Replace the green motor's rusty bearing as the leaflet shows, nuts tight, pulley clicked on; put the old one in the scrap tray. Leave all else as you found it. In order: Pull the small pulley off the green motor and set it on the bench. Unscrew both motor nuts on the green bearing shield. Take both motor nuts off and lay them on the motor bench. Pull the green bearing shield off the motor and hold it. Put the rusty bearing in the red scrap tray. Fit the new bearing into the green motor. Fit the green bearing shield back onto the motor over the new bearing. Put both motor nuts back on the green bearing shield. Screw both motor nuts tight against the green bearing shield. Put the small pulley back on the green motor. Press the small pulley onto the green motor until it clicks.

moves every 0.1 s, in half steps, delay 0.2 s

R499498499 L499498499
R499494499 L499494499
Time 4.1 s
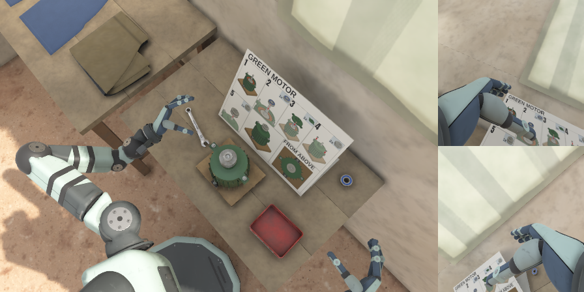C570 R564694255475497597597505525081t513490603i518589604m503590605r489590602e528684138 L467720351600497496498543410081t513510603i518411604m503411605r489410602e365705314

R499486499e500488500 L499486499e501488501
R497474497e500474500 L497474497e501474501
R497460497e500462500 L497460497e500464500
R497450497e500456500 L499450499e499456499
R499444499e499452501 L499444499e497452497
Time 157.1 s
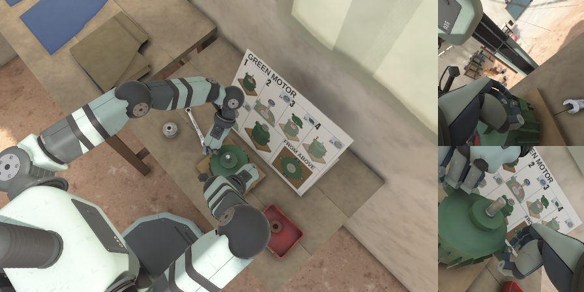C570 R507756311503600503562496578011t514523590i515556591m506536562r492534556e504649260 L482754340497600496543505590010t514477591i515445591m506464562r492466555e439675340

R497496503503406500500e534518451 L499498501500384500500
R497496503501404501500 L499498501501384501500
R499498501501404501500 L499496501501384501500
R499498499501406501500 L497498500503386500500
R496500498501406501500 L496498501503384500500
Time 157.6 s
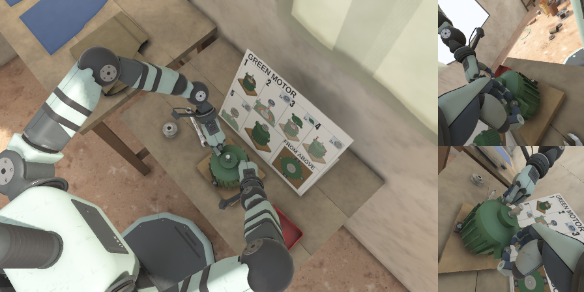C570 R507755312499600504483495598011t514523590i515556591m506536562r492534556e514650246 L483754340502600496444505583010t514477591i515445591m506464562r492466555e424659352

R497498500500408500500 L497498503503384500500e477476505
R496498498500412500500 L497498503501390501500
R496498498499418501500 L497498500501398501500
R497500497499424501500 L499500499504406502500
R497500497500428500500 L499500499504410502500
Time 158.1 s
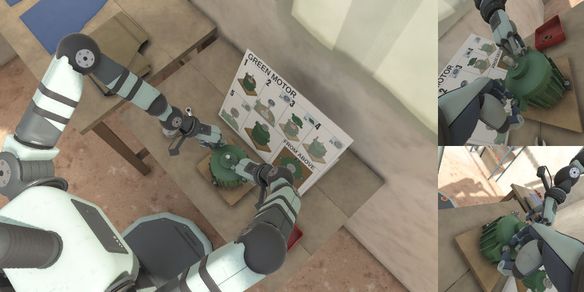C570 R506755312496600504420495559011t514523590i515556591m506536562r492534556e512657254 L482754341504600499400504502010t514477591i515445591m506464562r492466555e416650355

R496500496500430500500 L500498497503412500500e573512441
R496500496499430499500t500504500i500496500 L500500497503410500500t501496500i500503501
R494500497499426499500t500505500 L499502499504406502500t501495500i500504501
R494500497500436500500i500496500 L499502499503418503500i500505500
R497500497i500495500 Li501505500
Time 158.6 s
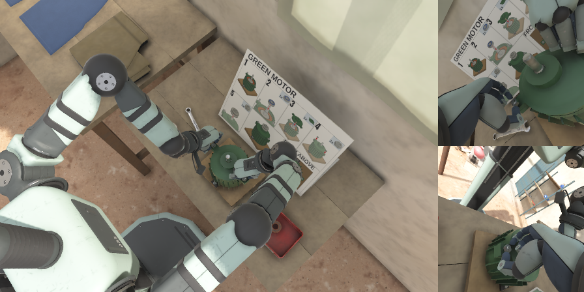C570 R506756312495600500401495489008t514524590i515554591m506536562r492534556e507668265 L482753341504600503437505422008t514475591i515446592m506464562r492466555e432650341

R497500497499496499500t500498500 L499500499501490501500t500503500i501505500
R496498498499506499500t500497500i500499500 L497500500500504500500t500503499i501505500
R497498500500518500500t500500499i500499499r500500499 L499500499500520500500t500500499i500501499
R500500500500544500500t501504498i501496498m500500498r500500498 L499502499500552500500t500496498i500503497m500500499r500500499
R500498497500564500500t501506498i501495497m500500497r500500497 L499500496499580499500t501493497i501505496m500500497r500500497
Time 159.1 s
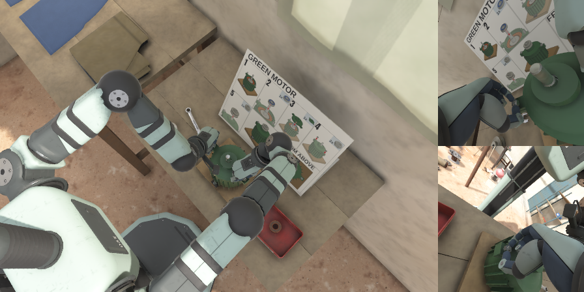C570 R506756312495600498404495471006t514525591i515550592m506536562r492534556e503673269 L482753341503600504458505409005t515475591i516452592m506464562r492466555e439654333

R499496499500570500500 L497498497499588499500
R499498499500570500500t501505498i501494497m500500497r500500498 L497500497499586499500i501507497m500500497
R499498499500570500500i501494498r500500498 L499500496497588497500t500495499m500500497r500500498
R500498497500572500500m500500497r500500498e522464454 L500498494496592498500i501507497r500500498
R500498497500578500500t500506498r500500498 L499498496497600497500m500500497r500500498
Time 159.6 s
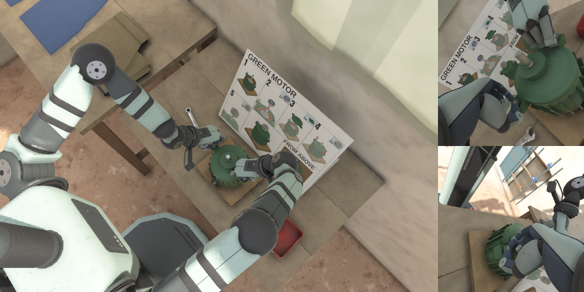C570 R506756312495600501404495528003t515527590i515549591m506536558r492534552e509664261 L482754341504600503409505458003t515472589i515451591m506464558r492466552e425648347

R500498497501582499500m500500497r500500498 L500500494497606497500r500500498
R500498497501588499500 L500500494497612497500
R499498499501590499500m500500498r500501498 L497500494497616497500m500499498r500499498
R499498499501592501500 L497502494499616499500
R499498499501592501500 L497502494499616499500
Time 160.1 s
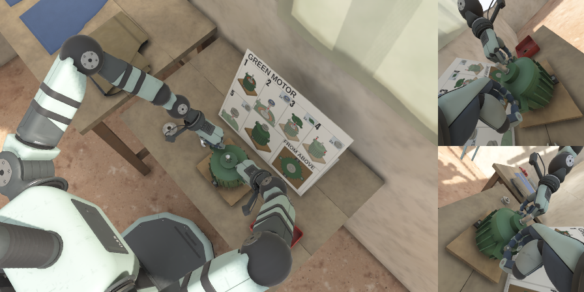C570 R507756312497600504449495586003t514527590i515549591m506537554r492534549e514654249 L483754341504600497413505549003t514473590i515451592m506464555r492466549e416652355

R499498499501590499500t502506497m500501499r500501499 L496502496499616499500m500499499r500499499
R497500500500592497500 L496504496499616499500
R496500498499592499500e472496549 L494504497499614499500
R494500500500588500500 L494504497499610499500
R496500501500584500500 L494504497500606500500e548570440
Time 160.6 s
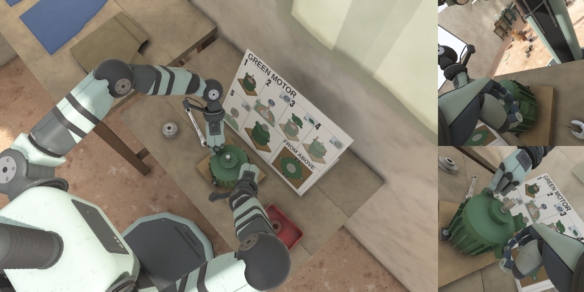C570 R507756311501600505531495595003t514527590i515549591m506537553r492535547e512649248 L483754340500600494502506600004t514473590i515452591m506462553r492464548e430665349

R496500501499586499500 L493504498501606499500
R496500501500592497500 L493504498499610499500
R494498503500594497500 L493504498499614499500
R496498504500592497500t501506498r500501499 L493504498500612500500t502494497i501505498r500500499
R494498503501570499500t501503499i501498499 L494504500500584500500t501497499i500503499
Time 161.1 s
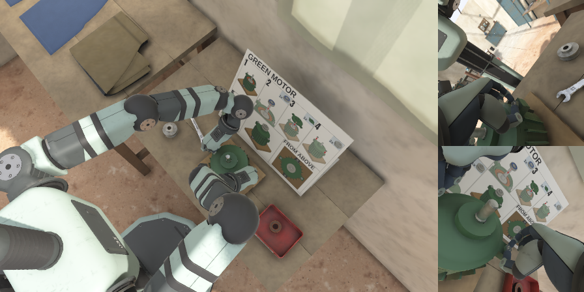C570 R507756310504600502590495544003t514527590i515548591m506538553r492536547e500652267 L482753339496600497586505551004t513474590i515452591m506462553r492464547e443681334

R496500501500536500500t501500500i500501500r500499500 L496504498500540500500t500499500i500499500r500500501
R497500503r500499501 Lt499500500r500500501
Rt501499500 Lt500501500i500498500
Ri500501500 L496502498t500502500
Rt500498500i499502500 Lt500502500i499498500
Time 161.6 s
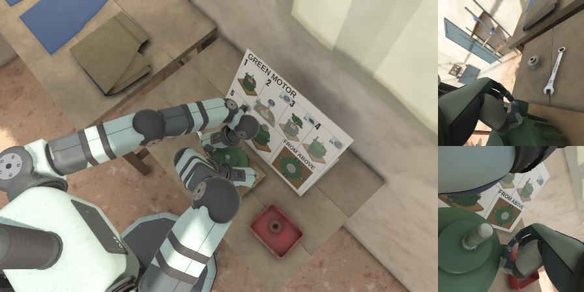C570 R507756310505600501600495505005t514526590i515550592m506538553r492535547e492658276 L482754339494600500600506504005t513474590i515451591m506462553r492464548e447683325

Rt500495500i499504500 Lt500505500i499496500
Lt500505500
Rt500498500i500504500m500499503r500499502 Lt500502500i499496500m500501502r500501501
Rt500501500m500499506r500499505 Lt501499500m500501505r500501504
Rt500502500i500502500m500499506r500498505 Lt501497500m500502506r500501505
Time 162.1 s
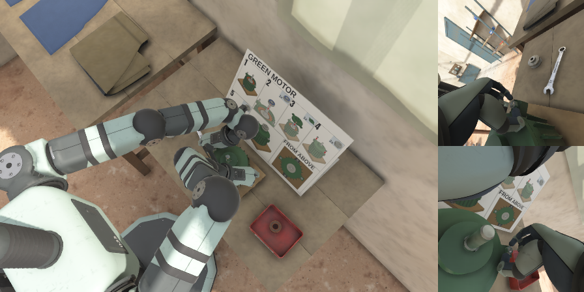C570 R507756311505600500600495505011t514522590i515553592m506538553r492535548e491658276 L482754339495600500600505505012t513479590i515447591m506462553r492464548e447683325

R499498499m500500505r500499505 L497496497m500501506r500501505
Rm499500504 Lm500500505r500501504
R499496499 Li500499500
Rr500500501
L496498498
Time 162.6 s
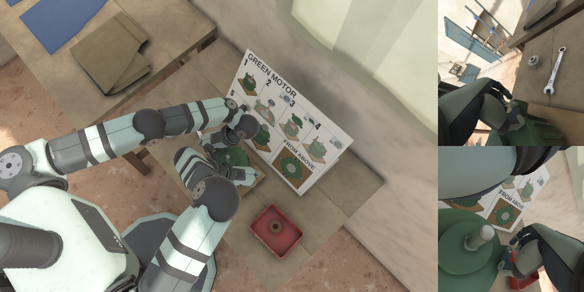C570 R507756311505600500600495505011t514523590i515556592m505536561r492533554e491658276 L482754339495600500600505505010t514477590i515445591m506464561r492466554e447682325

hold
R499500499500472500500 L497498497500474500500
R500500500500428500500 L497498497500432500500
R501498499500406500500 L499498499501410501500
R499498499500408500500 L499498499501410501500
R499498499500412500500 L499498499501416501500
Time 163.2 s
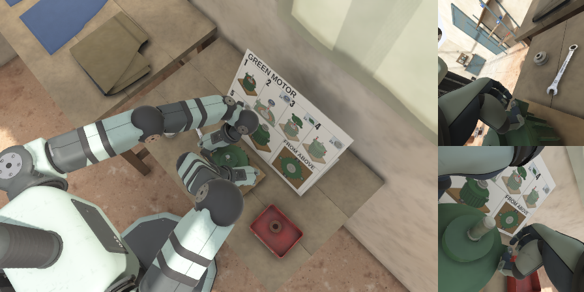C570 R507756311505600501596495529011t514523590i515556592m505536562r492533555e495655272 L482754339495600498596505527011t514477590i515444591m506463562r492466555e446682328

R499498499501414501500 L499496499503418500500
R500496500501414501500e557500418 L499496499501418499500
R499496501501410501500 L499496499500414500500
R498496504501400501500 L499498499500406500500
R498496504503390500500 L497498500501396501500
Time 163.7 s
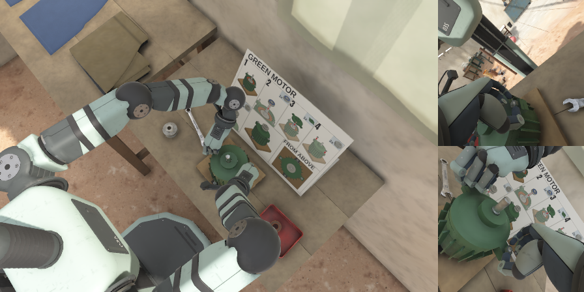C570 R507756311502600503545496589011t514523590i515556592m505536562r492533555e510649253 L482754340497600496547505588011t514477590i515444591m506463562r492466555e438675341

R497496503503388500500 L499498501500394500500
R497498500501388501500 L497498503500394500500
R496498498500390503500 L497498503501394501500
R496498498499390501500 L499498501501394501500
R496498498500390500500 L497498500503394500500
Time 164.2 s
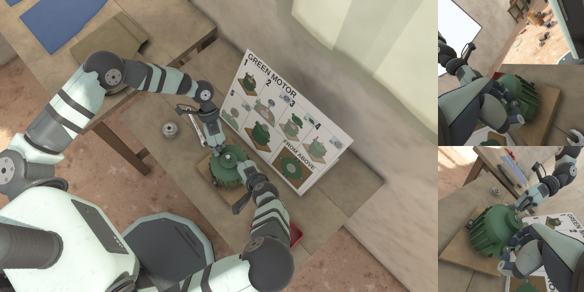C570 R507756312498600505453495588011t514523590i515556592m505536562r492533555e514653248 L483754340502600495457505590011t514477590i515444591m506463562r492466555e424659352

R494500497500392500500 L497498500503394500500
R494500494499390501500 L497498500503394500500
R496498496497396500500 L499498501503398500500
R496498496499402499500 L497498500501404501500
R497498494500408500500e455554546 L499498499503410503500e553496457
